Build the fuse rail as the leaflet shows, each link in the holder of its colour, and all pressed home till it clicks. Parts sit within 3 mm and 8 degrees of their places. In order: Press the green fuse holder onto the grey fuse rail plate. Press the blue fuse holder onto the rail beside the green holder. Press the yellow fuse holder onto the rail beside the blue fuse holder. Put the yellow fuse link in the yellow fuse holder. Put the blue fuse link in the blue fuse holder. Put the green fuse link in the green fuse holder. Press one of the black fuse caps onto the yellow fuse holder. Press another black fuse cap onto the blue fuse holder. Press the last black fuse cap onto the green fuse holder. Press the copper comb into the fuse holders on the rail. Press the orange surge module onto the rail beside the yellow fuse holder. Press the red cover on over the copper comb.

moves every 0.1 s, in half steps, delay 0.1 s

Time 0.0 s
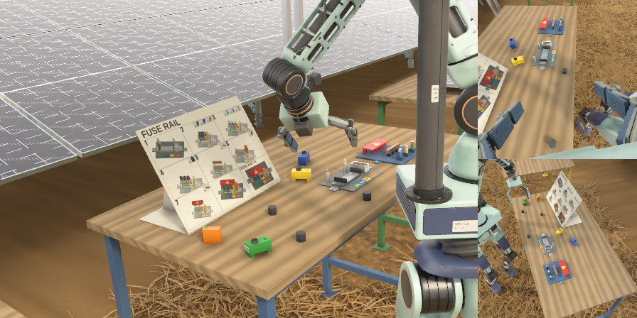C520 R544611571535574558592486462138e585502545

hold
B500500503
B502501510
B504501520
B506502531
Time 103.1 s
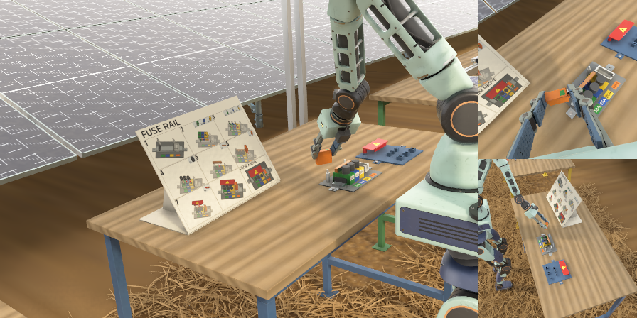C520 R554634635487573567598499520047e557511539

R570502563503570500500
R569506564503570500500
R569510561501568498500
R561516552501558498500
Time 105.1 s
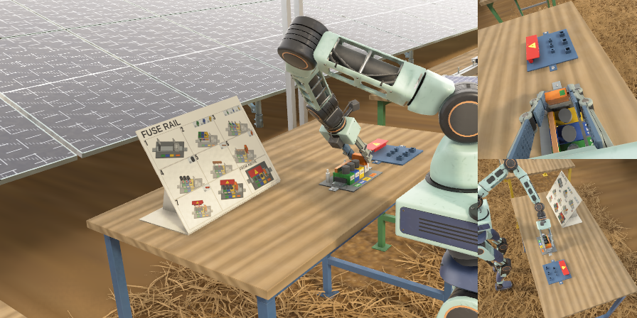C520 R581648657545572553576500435047e533546553

R505522504
R505522504499500502500
hold
hold
R502508501
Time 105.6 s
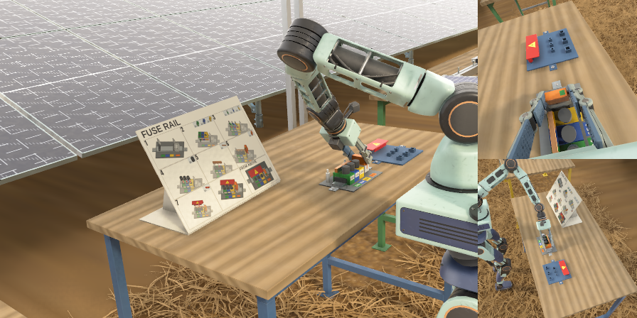C520 R581649657545572553576500436047e533547553

R498496499
R498494499
hold
hold
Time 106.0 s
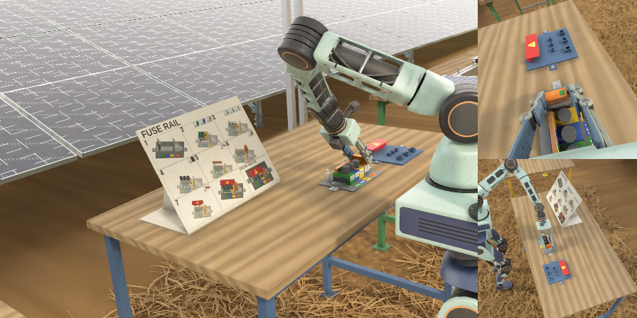C520 R581649657545572553576500435047e533546553

R498496499500500500510
R500498500500500500508
R500500500
hold
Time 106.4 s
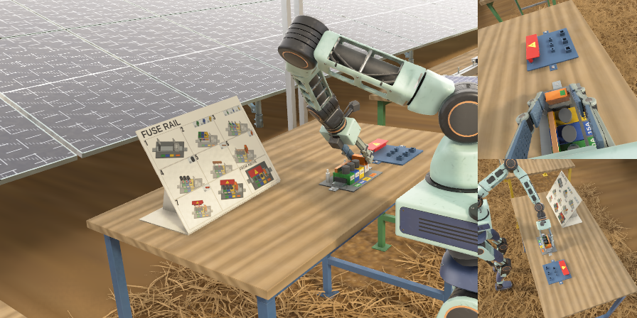C520 R581649657544573553576500436055e533546553

hold
hold
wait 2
R500474500e501488488
R502450507500494500540
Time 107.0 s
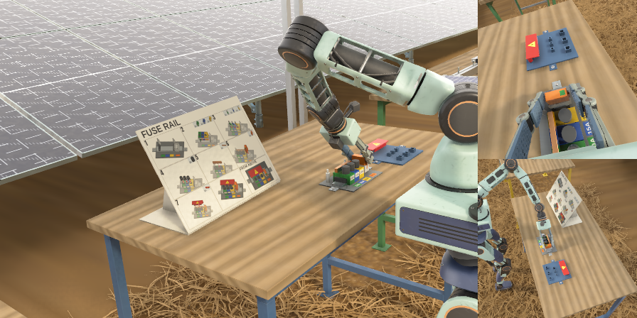C520 R581649657545573552576500435055e533546553

R516450535500468500540
R529466563497444500540
R533480574497436500540
R529488571499438502540
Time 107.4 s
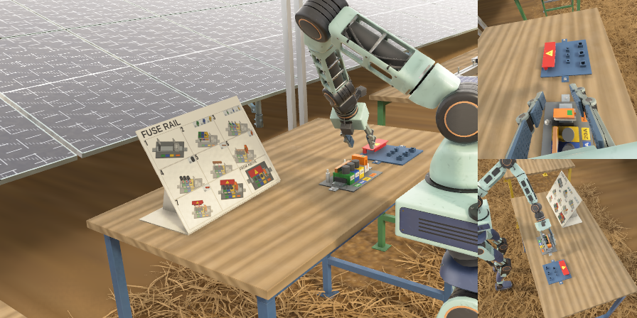C520 R585639667529573562591499459055e544532558

R524494564502442501540e650446584
R524494564500444503540e647466575
R520498559499446502540e646480566
R522500553499450502540e641494557
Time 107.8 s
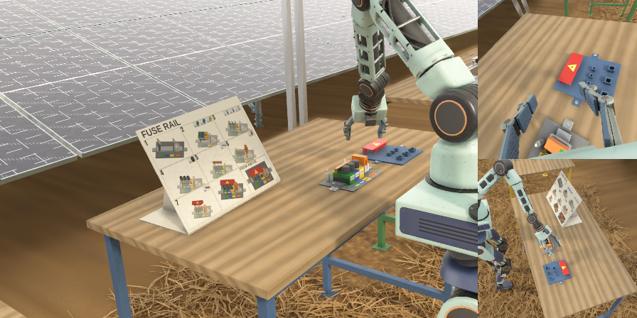C520 R591638681501573568600498500097e575520576

R522500550499454502533e630508548
R520502549499456502500e620520541
R522502553500454503500e589536542
R527508557500450503500e556556549
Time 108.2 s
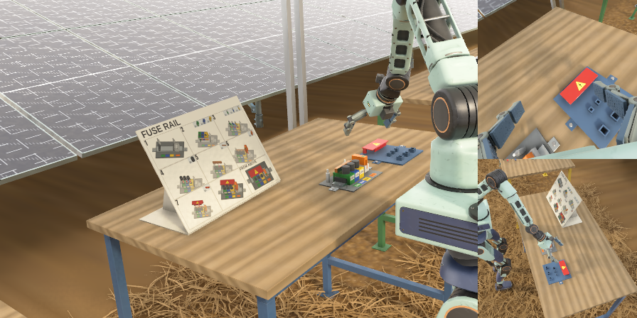C520 R595638692478573564594498535137e602521587

R528516558497444500500
R530522556497446500500
R526524548499452502500
R515524530500468500500
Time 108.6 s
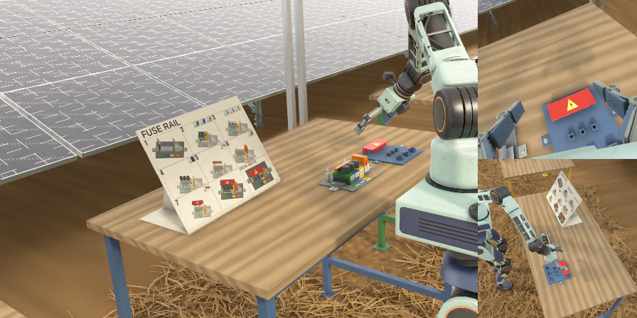C520 R601640704457575551576499565137e613537599

R506522515500486500500
R499512507502496501500
hold
R500500500503500500500
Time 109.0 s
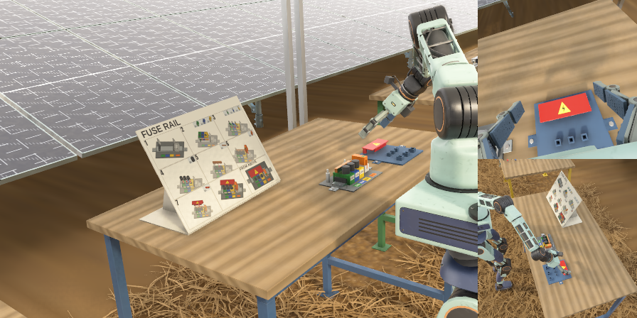C520 R603645708449575543564500576137e617549605

hold
hold
R499518504
R499536507503500500500
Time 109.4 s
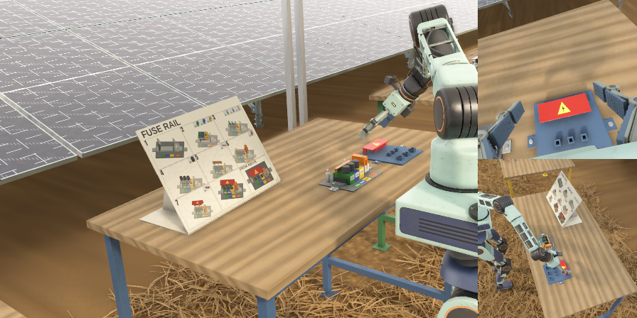C520 R603645708449575543564499576137e617549605

R501546506
R500540500
R500530500
R500518500
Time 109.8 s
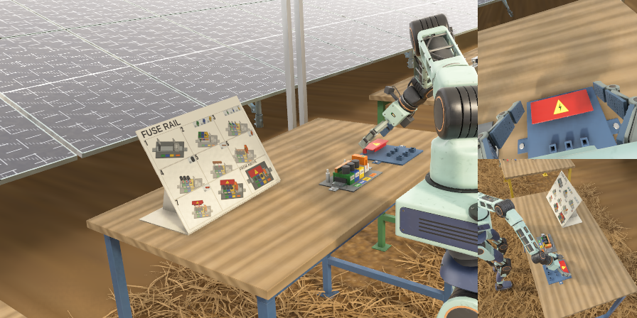C520 R603655708449574544564498577137e618555607

R500510500
hold
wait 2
R500498500500500500460
R500500500500500500460
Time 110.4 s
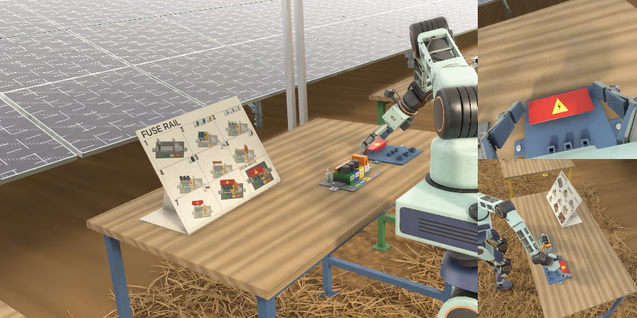C520 R603656709450574544564498576137e618556607

R500500500500500500460
R500500500500500500460
R500500500500500500460
R500500500500500500490
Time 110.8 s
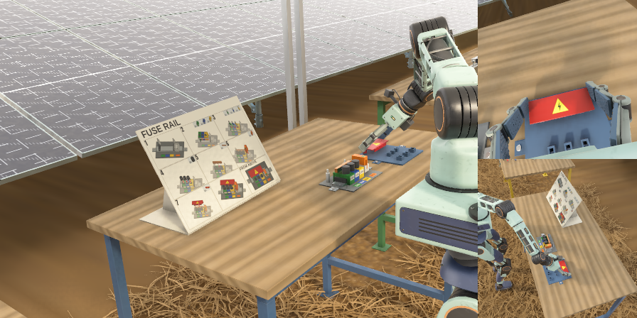C520 R603656709450574544564498576115e618556607

R500500500500500500490
R500500500500500500490
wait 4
R500478500
R497454495
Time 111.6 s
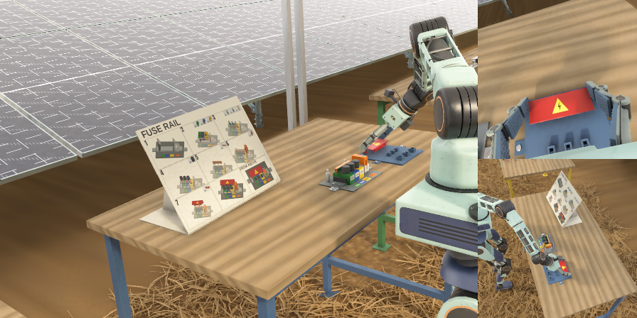C520 R603656709450574544564498576114e618556607

R481440475
R466442453
R451454436498500499500
R445470427497500498500
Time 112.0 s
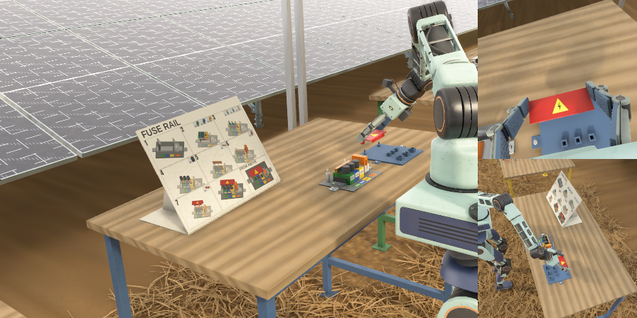C520 R600647705450574545565498576114e615544602

R440482420
R442486419496498499500e480436457
R440490420494498498500e482446458
R440492420
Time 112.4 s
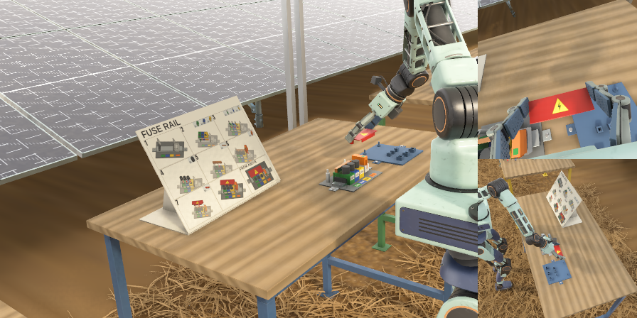C520 R587640686451575544565498576114e610527593

R440496420497498498500
R442498419497498498500
R442502422497500498500
R444506426497500498500
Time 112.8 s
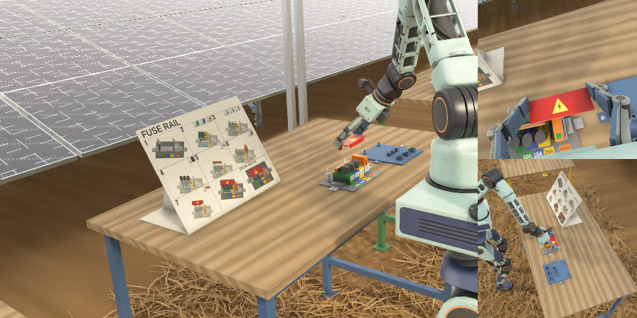C520 R574639669452577543565498576114e606517583

R452514437
R467520454
R480522474
R491520488
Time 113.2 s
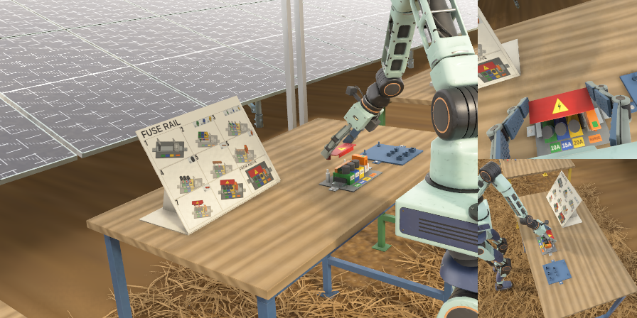C520 R564641655453578542565498576114e602513579

R498514496497500500500
hold
hold
hold
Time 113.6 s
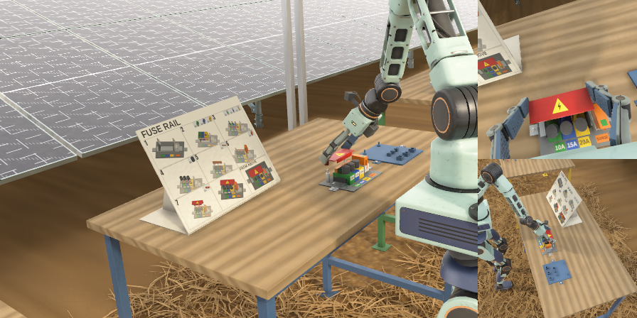C520 R563644654453578541565499576114e602515580

R502506501501500498500
R503514500
R501520498
R500522500
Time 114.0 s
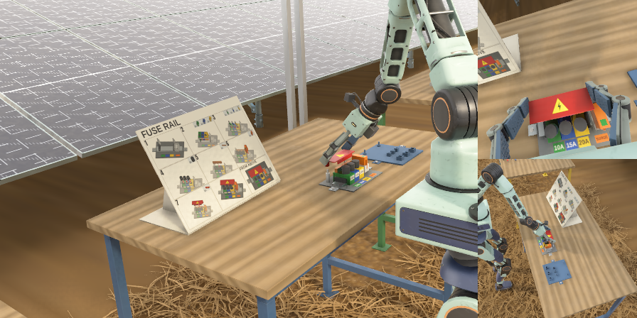C520 R563645654453578541565499576114e601515581

R502524501
R500522503
R498524503
R496520505
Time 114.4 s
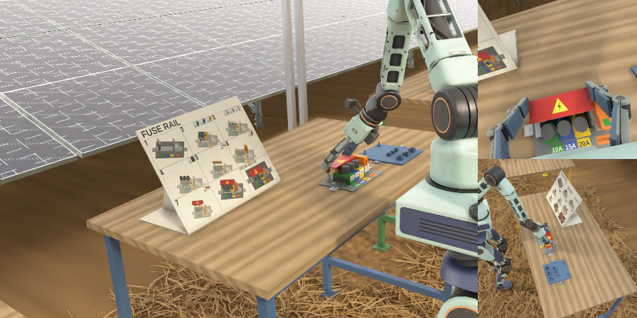C520 R563651654454578541565498576114e600518584

R495522506498500499500
R495524506
hold
hold
R498510503
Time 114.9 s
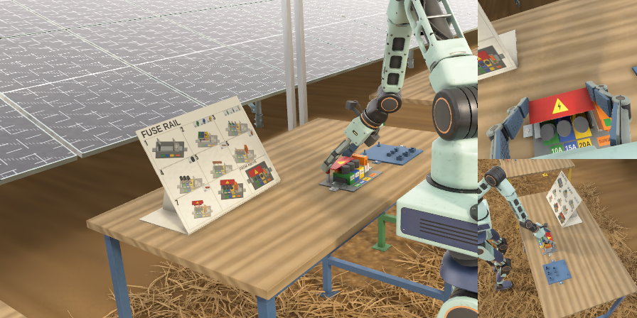C520 R563651654452577542565499576114e600519585

R502498501
R502496501
hold
hold
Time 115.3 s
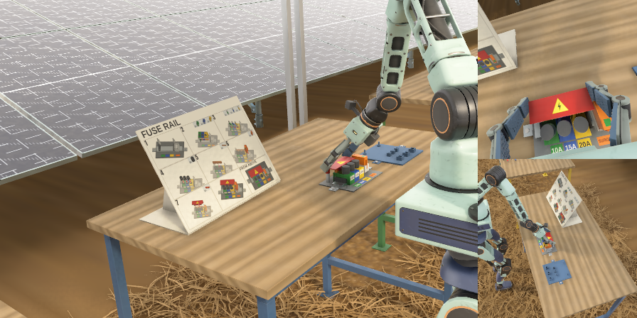C520 R563651654453578541565499576114e600519584

R500498500498500499510
R499500502
hold
hold
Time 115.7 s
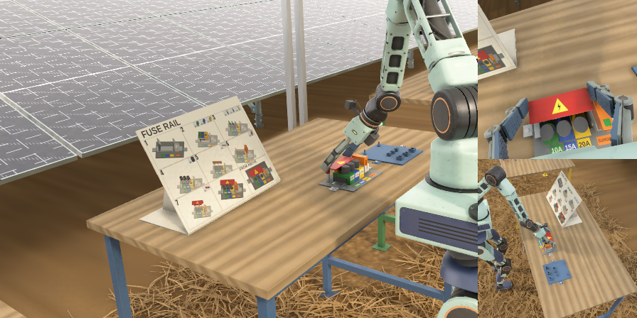C520 R564651654453578541565498576123e600519584

hold
hold
hold
R500474500
R501444498
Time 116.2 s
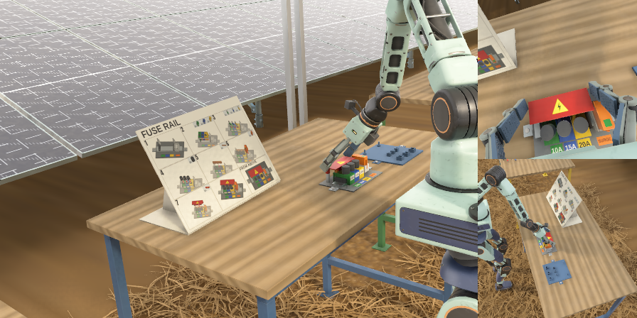C520 R563651654454579541565499576124e600519584

R502418494
R505406487
R511404470
R515412455
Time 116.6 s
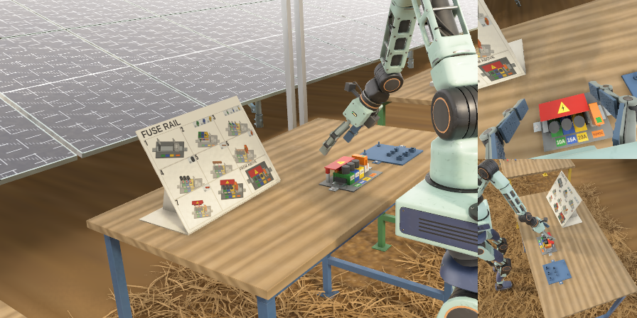C520 R564635652454579541565498576124e603509572

R516432447
R518458448
R511488463
R506510482
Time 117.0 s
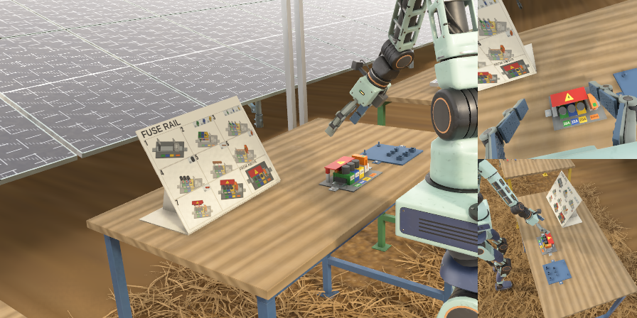C520 R568619642454578541565498576124e605499555

hold
R500506500
hold
hold
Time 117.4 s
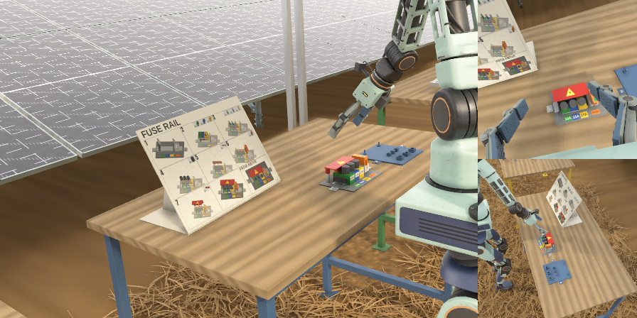C520 R568621640453579541565499576124e605499554

hold
hold
hold
hold
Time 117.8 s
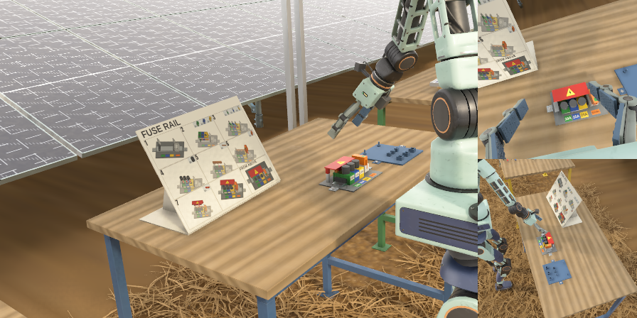C520 R568621640453579541565499576124e605499555

hold
hold
hold
hold
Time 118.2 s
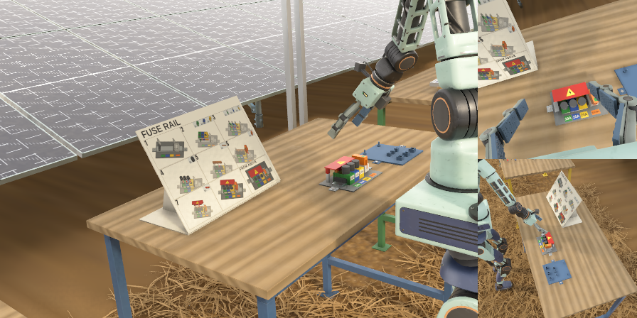C520 R568621640453579541565499576124e605499555

done
